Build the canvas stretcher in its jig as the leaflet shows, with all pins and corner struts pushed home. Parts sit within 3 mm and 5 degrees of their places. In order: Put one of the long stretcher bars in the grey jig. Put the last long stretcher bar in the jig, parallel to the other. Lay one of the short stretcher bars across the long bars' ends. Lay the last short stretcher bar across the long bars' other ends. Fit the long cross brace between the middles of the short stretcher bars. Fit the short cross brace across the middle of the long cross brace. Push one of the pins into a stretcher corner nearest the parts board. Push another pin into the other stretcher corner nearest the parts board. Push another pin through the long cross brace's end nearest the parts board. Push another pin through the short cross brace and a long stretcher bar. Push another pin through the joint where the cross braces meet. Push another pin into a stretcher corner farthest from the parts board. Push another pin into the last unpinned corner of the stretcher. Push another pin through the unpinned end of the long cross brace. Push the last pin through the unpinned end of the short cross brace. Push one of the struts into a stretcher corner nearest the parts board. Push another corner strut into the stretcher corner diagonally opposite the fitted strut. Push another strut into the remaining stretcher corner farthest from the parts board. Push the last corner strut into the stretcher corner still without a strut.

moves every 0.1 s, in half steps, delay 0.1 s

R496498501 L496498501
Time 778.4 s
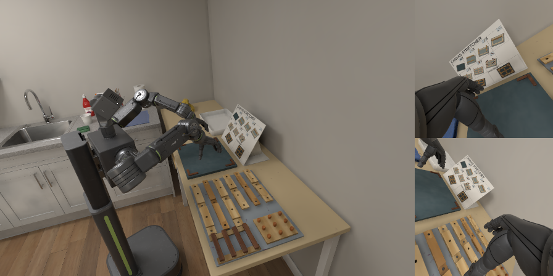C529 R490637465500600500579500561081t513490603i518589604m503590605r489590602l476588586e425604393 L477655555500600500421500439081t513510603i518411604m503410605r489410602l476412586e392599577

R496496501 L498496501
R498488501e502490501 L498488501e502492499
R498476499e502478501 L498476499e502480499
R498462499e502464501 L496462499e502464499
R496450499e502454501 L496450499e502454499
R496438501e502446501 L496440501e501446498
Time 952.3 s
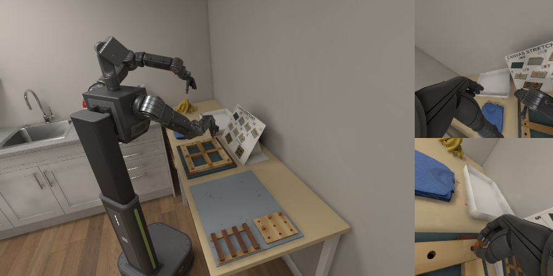C529 R494696621498600503539498592010t513528604i520551605m505549605r491534551l482533546e466635528 L465599603500600500450500414081t513510603i518411604m503410605r489410602l476412586e378543592

R496508499t500503499i500497499
R496508499r500500501
Rt500502500m500499500
R497502497i500498500r500499502l500500501
Rt500502500
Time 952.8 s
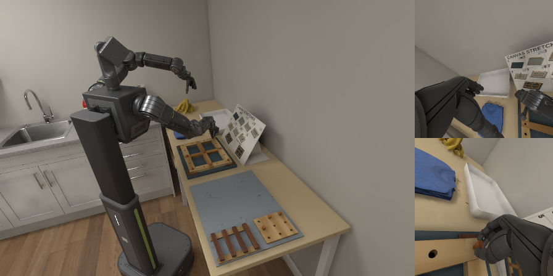C529 R494698621498600503539498592011t512527605i520551605m505549606r492535551l482533546e466635529 L465599603500600500450500414081t513510603i518411604m503410605r489410602l476412586e378543592

Ri500499500r500500502l501500502
Rt500502499
Rm500500499r500500501
Rt501503499i499498499m500499499
R499504498t501508498i499496499m500497499l500500499
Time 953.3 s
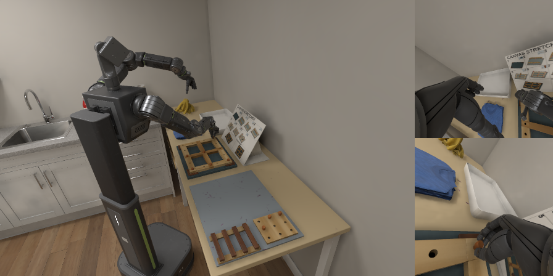C529 R494698621498600503539498592011t512527605i520551605m505549605r492534553l482533548e465635529 L465599603500600500450500414081t513510603i518411604m503410605r489410602l476412586e378543592

R499510498t501509497i499495498m500496498r500500498l500500498
R496514499i499495499m500496499
R497514497t501508498r500500498l500500498
R497510497r500500498
Rr500500498l500501498
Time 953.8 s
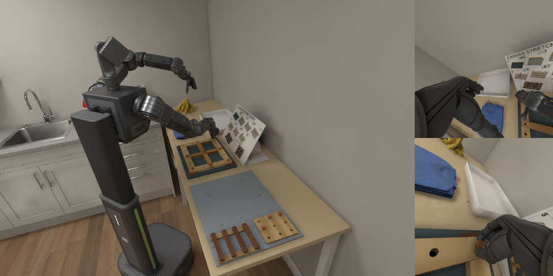C529 R494701621498600503539498592009t513528604i520550606m505548606r492534551l482533546e465634530 L465599603500600500450500414081t513510603i518411604m503410605r489410602l476412586e378543592

R497500497
Rt501510497i499494498m500496498r500501498l500501498
Rt501511497
Rt501512496i499493497l500501499
Rt501506498i499497499m500498499
R499498498t500499500i500501500m500500501r500499501l500500501
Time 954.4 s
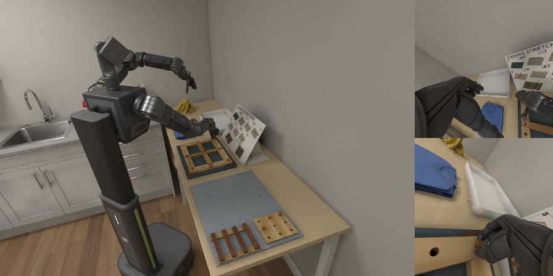C529 R494701621498600503539498592009t513528604i520550605m505548605r492535548l482535543e465634531 L465599603500600500450500414081t513510603i518411604m503410605r489410602l476412586e378543592

Rm500501500
Rt500498500i500502500m500502500
R499494498t500498500i500502500m500503500
R499486498t500497500i500503500m500503500
R499474496t500491500i500508500m500510500r500500502l501499502
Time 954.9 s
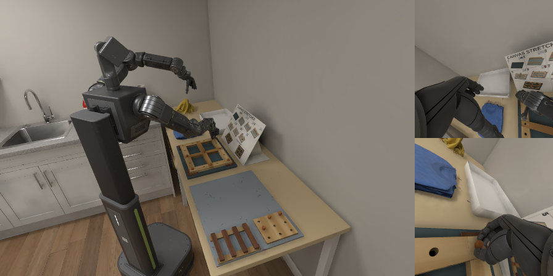C529 R494701621498600503539498592014t513525604i520553605m505551605r492534549l481535544e465634531 L465599603500600500450500414081t513510603i518411604m503410605r489410602l476412586e378543592

R501462490498502499500t500490500i500510500m500512500r500500503l501499503
R507458471500508500500t500493500r500499503l500500503
R515460442500516500500r500499503l500500502
R526470407500524500500i500501500e535540402
R535480381498530501500r500500502l500500501
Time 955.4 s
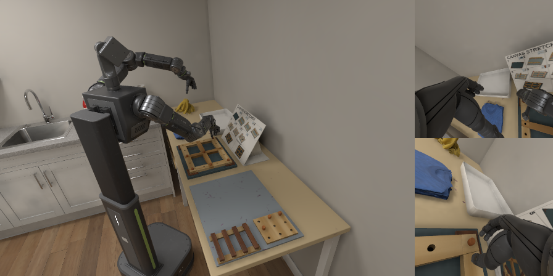C529 R496694616498600503544498590035t513516604i520563605m505563605r492533553l482534548e467637524 L465599603500600500450500414081t513510603i518411604m503410605r489410602l476412586e378543592

R541490364498534501500l500500501
R542498358498536501500r500501502l500499502
R543500356498538499500
R545500357498538499500
R545498357498538501500
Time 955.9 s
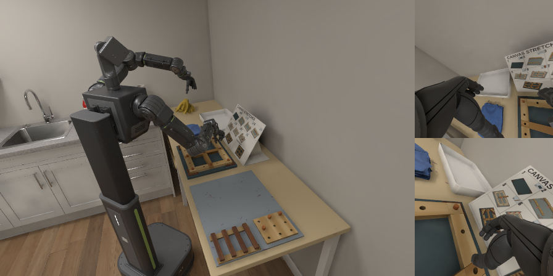C529 R504693590499600503564499577035t513515604i520563605m505563605r492534555l482533550e473645499 L465599603500600500450500414081t513510603i518411604m503410605r489410602l476412586e378543592

R545498355498538501500
R543498354498538501500
R543500354498538499500
R543500356498538499500
R545500357498538499500
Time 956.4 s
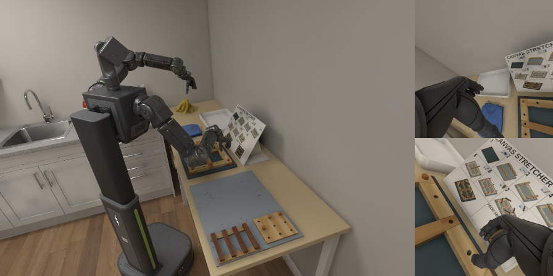C529 R514692561498600502582500557035t513515604i520563605m505563605r492534556l482533550e473646475 L465599603500600500450500414081t513510603i518411604m503410605r489410602l476412586e378543592

R545500357498538499500
R545500355498540499500
R545500355498540499500
R545498355498540499500e485468418
R545498355496538499500
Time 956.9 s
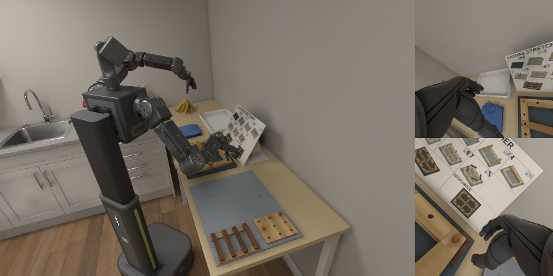C529 R523693532499600502594500534035t513515604i520563605m505563605r492534556l482533550e470642456 L465599603500600500450500414081t513510603i518411604m503410605r489410602l476412586e378543592

R543498354496538499500
R543500354498538501500
R543500354498538499500
R545500355498540499500
R543500354498540499500
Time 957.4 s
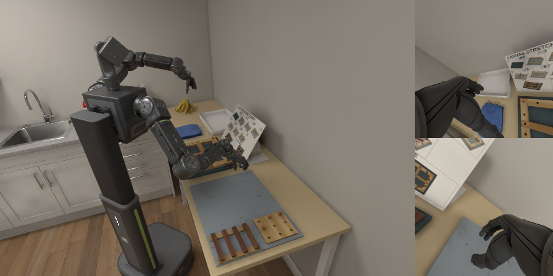C529 R532693504499600502600501509035t513515604i520563605m505563605r492534556l482533550e466635441 L465599603500600500450500414081t513510603i518411604m503410605r489410602l476412586e377543592

R543498354498540499500e478478462
R543500354498538499500e483478466
R545498355496538499500e488480471
R544500352496540499500e490484478
R544498352498540499500
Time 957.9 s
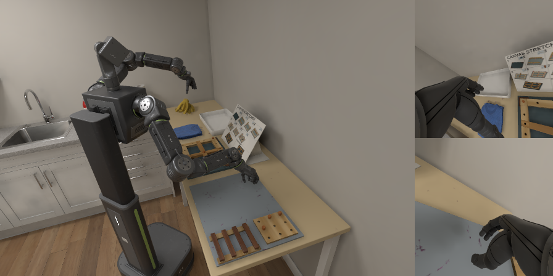C529 R541693475499600501598501482035t513515604i520563605m505563605r492534556l482533550e461631433 L465599603500600500450500414081t513510603i518411604m503410605r489410602l476412586e377544592

R543498354498540499500
R543502354498538499500
R543506356499538498500
R541512364499536498500
R534516379499532498500
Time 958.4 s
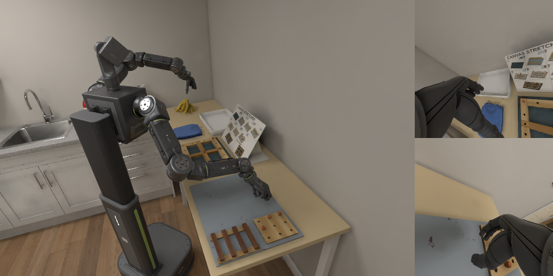C529 R551693447499600501590501457035t513515604i520563605m505563605r492534556l482533550e460628430 L465599603500600500450500414081t513510603i518411604m503410605r489410602l476412586e377544592

R527518404498526499500
R516518432498520499500
R509514457
hold
hold
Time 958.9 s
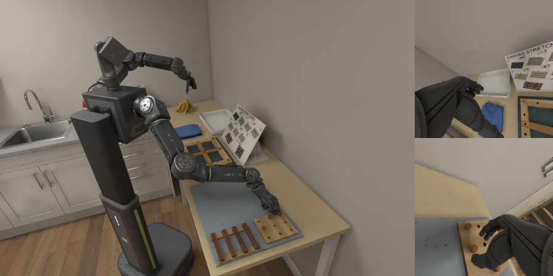C529 R555697431499600501583501444035t513515604i520563605m505563605r492534556l482533550e464628433 L465599603500600500450500414081t513510603i518411604m503410605r489410602l476412586e377544592

hold
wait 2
R498518499t500506500i500494500m500494500e508502509
R498534499499500498500t500511500i500488500m500488500e510510515
R498542499t500503500i500498500m500498500
R496536499t500508499i499496499m500496499r500500498l501500499
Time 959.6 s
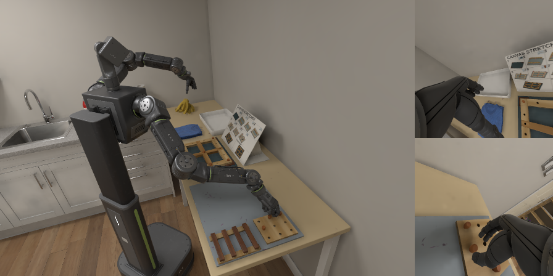C529 R556699430500600500583500444024t513521605i520558606m505557606r492534556l482533550e465629434 L465599603500600500450500414081t513510603i518411604m503410605r489410602l476412586e377544592

R496522499t500503500i500496500m500496500r500499500l501500500
R496512499t500503500i500495500
Rt500499500i500499500m500499500r500500501
Rt500506499i500497499m500497499r500501499
Rt500501500i500499500m500499500r500501500
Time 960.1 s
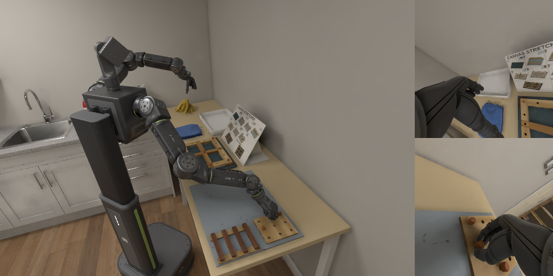C529 R556705430501600500583499444014t513526604i520552605m505552606r492533556l483533550e466631436 L465599603500600500450500414081t513510603i518411604m503410605r489410602l476412586e377544592

Rt500502500i500498500m500498500
Rt500505498i499497499m500496498r500500499l500500499
Rt501510496i499495498m499494497r500500497l500500498
Rt501509497m499495498
Rt501510497r500500498l500500498
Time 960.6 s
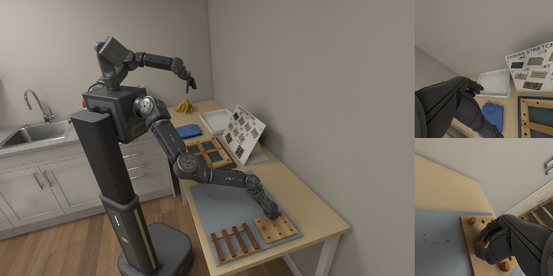C529 R556705430501600500583499444010t513528604i520550605m505550605r492534554l482533549e466631436 L465599603500600500450500414081t513510603i518411604m503410605r489410602l476412586e377544592

R498492499i499495499m500495498r500500498l501500498
R498484499r500500498
R496474501r499500498l500500498
R494462505
R485450516502494501500t500509497r500500498l500500498
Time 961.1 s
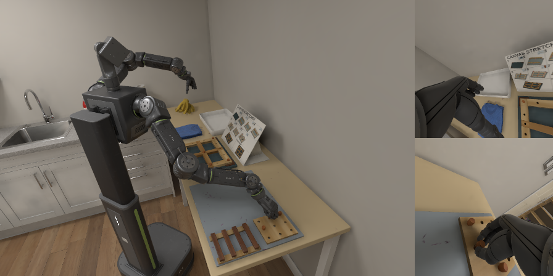C529 R556703430501600500583499444009t513528603i520550605m505550605r492534551l483533546e466630435 L465599603500600500450500414081t513510603i518411604m503410605r489410602l476412586e377544592

R470440537502486501500
R451440565500476500500
R436446589500468500500r500501498l500501499e449482460
R422460608499462502500e448486466
R415476617501458502500e454490474
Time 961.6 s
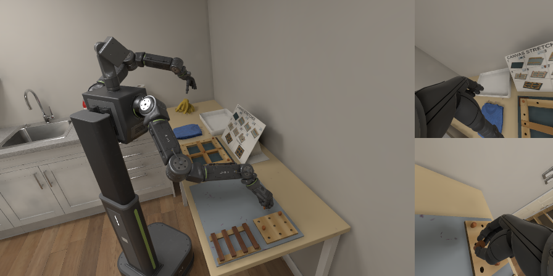C529 R550693438501600500588499453009t513528603i519550605m505550605r492534548l482533544e459627428 L465599603500600500450500414081t513510603i518411604m503410605r489410602l476412586e377544592

R412488622501456502500e458498481
R411496624502454501500e464502487
R413498624502454501500r499501500l500501499e473504492
R411500624502454501500e480504496
R410500626502456501500e489506501
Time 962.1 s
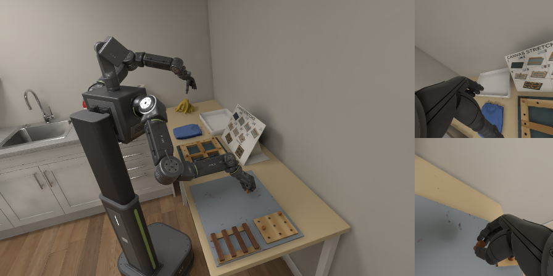C529 R533690462501600499598499481009t513528603i519550605m505550605r492535547l482534543e450626424 L465599603500600500450500413081t513510603i518411604m503410605r489410602l476412586e378544592

R410500626502456501500
R410500626502456501500
R413498624501454502500
R413498624501454502500
R413498624501454502500e522520525
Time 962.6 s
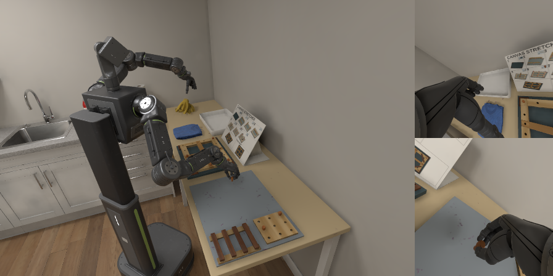C529 R516690487501600499599499511009t513528603i519550605m505550605r491535547l482535542e448629426 L465599603500600500450500414081t513510603i518411604m503410605r489410602l476412586e378544592

R410500626502454501500e526524531
R410500626502454501500e530528538
R411500624502454501500e532534545
R413498624502456501500e532538555
R413498624502456501500t499508498r500501499e531542564
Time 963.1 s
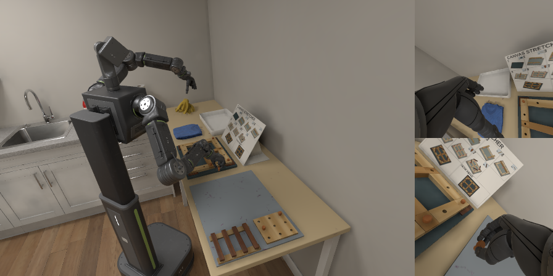C529 R501690510501600499592500538009t513528603i519550605m505550605r491535547l482535542e452634432 L465599603500600500450500414081t513510603i518411604m503410605r489410602l476412586e378544592

R412498626502456501500
R411498624502454501500
R411498624499454502500
R411498624499454502500t501507498i500497499m500496499
R412498626500454500500t501505499i500498499m500497499
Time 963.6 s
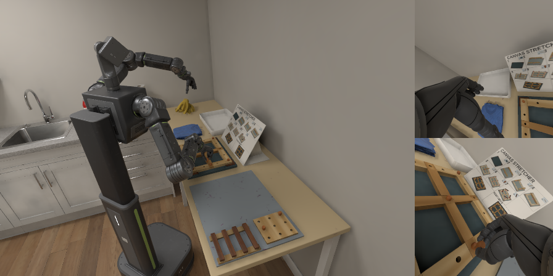C529 R482690537501600500575500566009t512528604i519549605m505550605r491536547l482535542e457644446 L465599603500600500450500414081t513510603i518411604m503410605r489410602l476412586e378543592

R412498626502454501500t501504499r500500501l500500501
R412498626502454501500t500503499i500499499m500498499
R413498624502454501500t500502499r500499502l501499502
R411496624502454501500t500504499r500499502
R411496624502454501500t501508498i499497500m500496499
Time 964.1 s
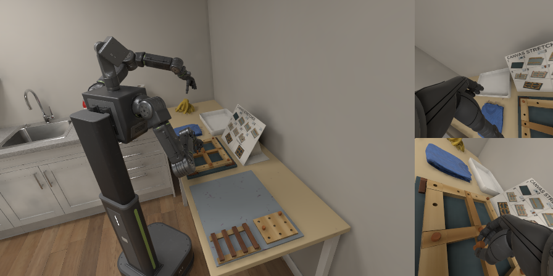C529 R465690562500600499551500586010t512527604i520550605m505550605r491536548l482535543e458652467 L465599603500600500450500413081t513510603i518411604m503410605r489410602l476412586e378543592

R410496626502454501500t501510497i499496499m500495498r500500499
R412498626502454501500r500501498l500501499
R413500624502456501500i499495499m500494498
R418504615502458501500t501507498i499496499m500495498
R425510603502462501500e493484607
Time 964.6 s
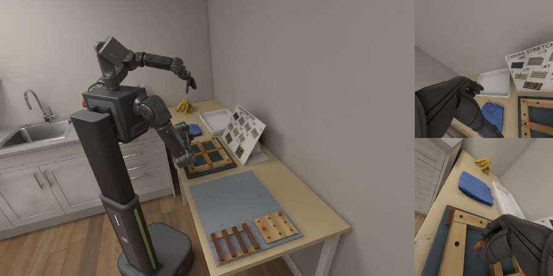C529 R448690587500600499522501597009t512528604i520549605m505550605r491536548l482535543e456655491 L465599603500600500450500413081t513510603i518411604m503410605r489410602l476412586e378543592

R442514581502470501500t500505499i499497499m500496499e505478589
R460514557502480501500t500503499i500498499m500497499e512478566
R477512535502488501500t500502499i500499499m500498499r500499501l500499501e511482541
Rt500502500i500499500r500499502l500499502
Rm500499499r500499503l501499503
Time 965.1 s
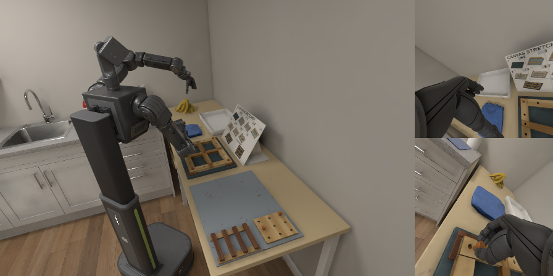C529 R437693603500600500503500600010t512527604i520549605m505550605r492536548l482535543e456651507 L465599603500600500450500414081t513510603i518411604m503410605r489410602l476412586e378543592

R496500501500498500500t501508498i499498499m500497498
R498498499i499497499m500497499r500500499l501500500
Rt501505498i500498499l500501499
R498500499t500503499m500498499r500500499l500500499
R499506498501500502500i500498499m500498499r500500501
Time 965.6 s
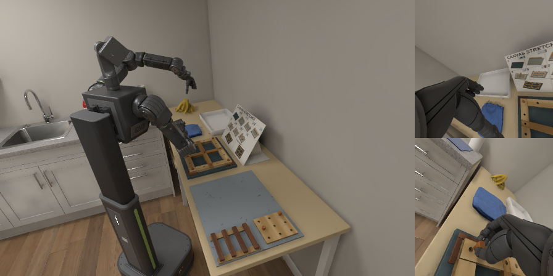C529 R436693604500600500501500600010t513528604i520550605m505550605r492535549l482534545e457651508 L465599603500600500450500414081t513510603i518411604m503410605r489410602l476412586e378543592

R497514497503500505500t500506499m500497499l500500501
R497518497503500505500t501510497i499496499m500495498r500500499l500501500
R497516497t501511497i499495499r500501498l500501499
R496512499501500502500t501509498
R498510499t500506498i499497499m500496498r500501498l500500498
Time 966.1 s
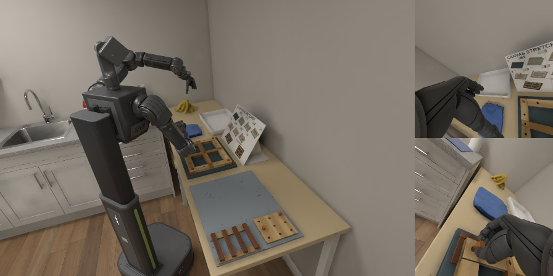C529 R436696604498600501501499600009t513528604i520549605m505550605r492535549l482535545e456651507 L465599603500600500450500414081t513510603i518411604m503410605r489410602l476412586e378543592

R498510499t500504499i499498499m500497499r500500499l500500499
R499508498t500503499m500498499r500500501
R499506498t500502500i500499500r500499502l501499502
Rm500499500r500499503
Rt500502500l501499503
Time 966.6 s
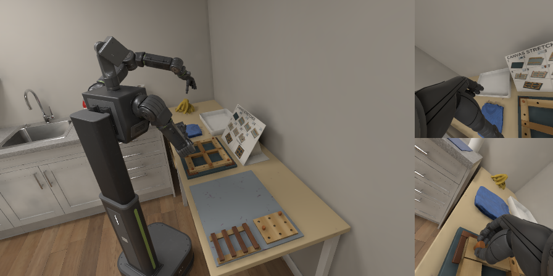C529 R436698604497600501501499600010t512527604i520549605m505550605r492535549l482534544e456651507 L465599603500600500450500414081t513510603i518411604m503410605r489410602l476412586e378543592

Ri500500499r500499502
Rt500501500r500500502l500500502
Rt500501499r500500502
R499502498t501506498i500498500m500497499
R499508498t501511497i499496500m500495498r500500499l500500499
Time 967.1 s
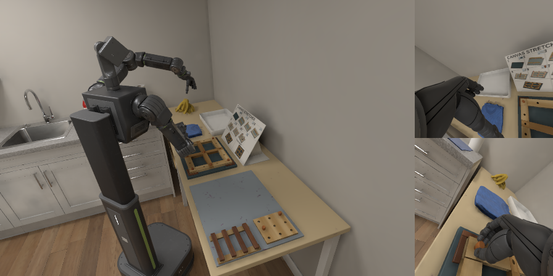C529 R436698604497600501501499600012t512526605i520550604m505550605r492534552l482534547e456651507 L465599603500600500450500414081t513510603i518411604m503410605r489410602l476412586e378543592

R499514498t501512496i499495499m500494497r500500498l500500498
R499516498t501512496i499495498r500500498
R499514498i499494498m499493497r500500498l500501498
Rr500500498
Rr500500498l500501498
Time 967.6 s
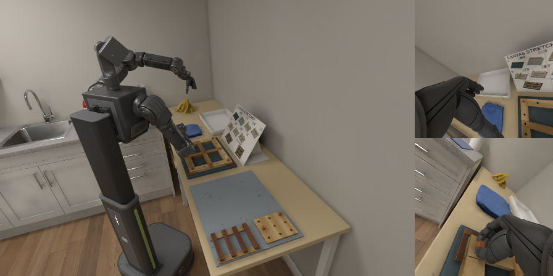C529 R436701604497600501501499600009t513528604i520549605m505550605r492534550l482534545e455652507 L465599603500600500450500414081t513510603i518411604m503410605r489410602l476412586e378543592

hold
Rr500501498l500501498
hold
Rt501508498i499496499m500495499
R500500500t500503499i500499499m500498499r500500501l500499501
R502500499t500499500i500501500m500501500r500499501
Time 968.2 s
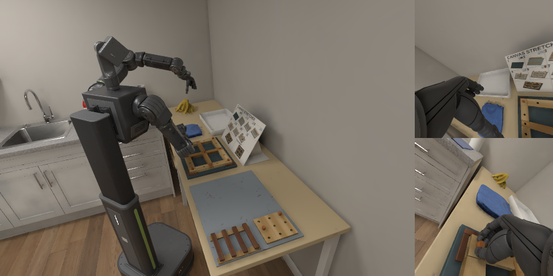C529 R436701604497600501501499600009t513528604i520549605m505549605r492535547l482536543e455652507 L465599603500600500450500414081t513510603i518411604m503410605r489410602l476412586e378543592

Rt500499500m500502500
R501498498t500498500i500502500m500502500
R501492498t500498500i500503500m500503500
R499482498t499494500i500507500m500507500r500500501l500500501
R503470497500502500500t499489500i500511500m500511500r500499503
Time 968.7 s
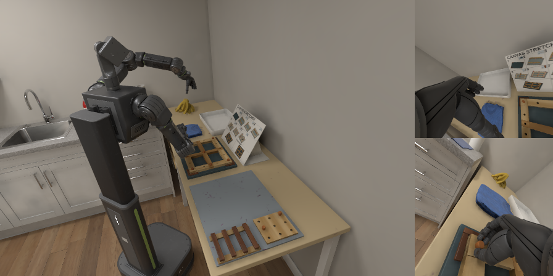C529 R437701604497600501501499600015t513525604i520553605m505553605r492534548l481534544e455652507 L465599603500600500450500414081t513510603i518411604m503410605r489410602l476412586e378543592

R509460490500506500500t500492500l501498503
R531460472500512500500t500495500l501498503
R556464452498522499500r500500502l501499503
R583476431498530499500
R599488415498536499500r500500502
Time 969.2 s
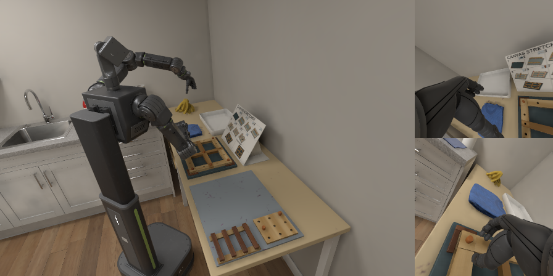C529 R442694599497600501509499600034t512516604i520563605m505563605r492533552l482533548e458652503 L465599603500600500450500414081t513510603i518411604m503410605r489410602l476412586e378543592

R606496404498540499500l500500502
R609498399498542499500r500500502
R608500397498544499500
R606498396498544499500e530484405
R603500393498544499500r499500501
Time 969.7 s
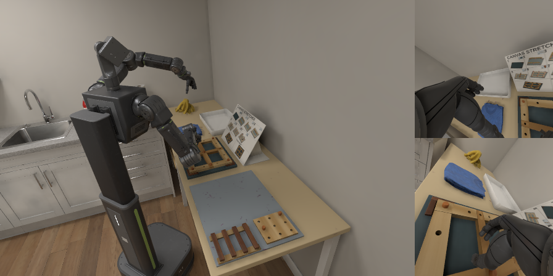C529 R464693580497600501536500593035t512516604i520563605m505563605r492533555l482533550e464651485 L465599603500600500450500414081t513510603i518411604m503410605r489410602l476412586e378543592

R602500390498544499500
R598500387496544499500
R596500387497544497500
R593500384497544497500
R591500383499546498500
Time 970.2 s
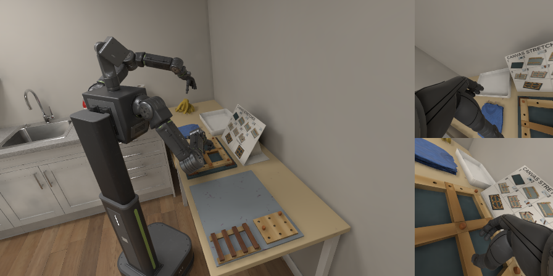C529 R484693558497600501563501578035t512516604i520563605m505563605r491533555l482533550e469647465 L465599603500600500450500414081t513510603i518411604m503410605r489410602l476412586e378544592

R588498380498546499500
R587498378498546499500e500458423
R583498376498546499500
R581500374497546497500
R578500371497546497500
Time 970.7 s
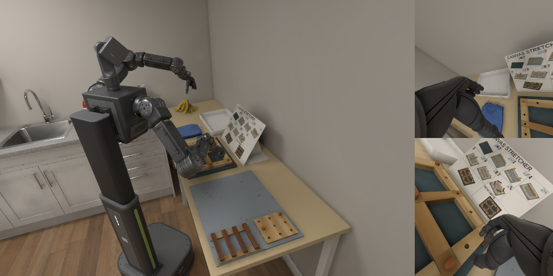C529 R502692534497600501584501555035t512516604i520563605m505563605r491533555l482533550e468639448 L465599603500600500450500414081t513510603i518411604m503410605r489410602l476412586e378544592

R574500370496546499500
R571500367498546499500
R569500366498546499500e474470448
R568500364499546498500e472472454
R564500363499546498500e471474458
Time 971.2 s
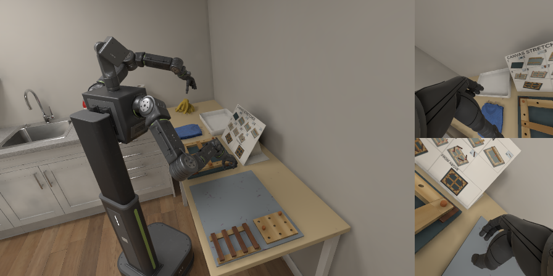C529 R517692509498600501596502526035t512516604i520563605m505563605r491533555l482533550e464632436 L465599603500600500450500414081t513510603i518411604m503410605r489410602l476412586e378544592

R560500361497546497500
R556500360496546499500
R553500357498546499500
R549500356498546499500
R547500355499546498500e479486479
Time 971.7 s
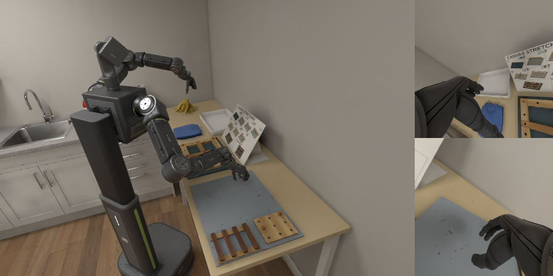C529 R530693481498600501600502496035t512516604i520563605m505563605r491533555l482533550e458627428 L465599603500600500450500414081t513510603i518411604m503410605r489410602l476412586e377544592

R543500354499546498500
R540500351498546499500
R538500351498544499500
R534500351498544499500
R532500351499544498500
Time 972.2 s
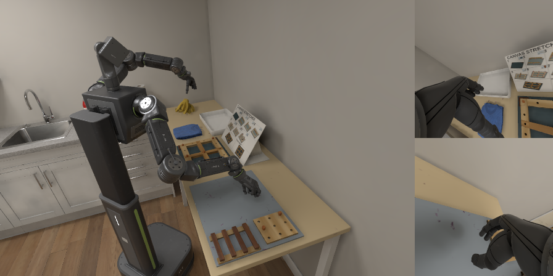C529 R539693452499600501594501466035t512516604i520563605m505563605r491533555l482533550e454625424 L465599603500600500450500414081t513510603i518411604m503410605r489410602l476412586e377544592

R528504352497544497500e506494500
R524510355498542499500
R519514368498538499500
R513518387498534499500
R509518415498524499500
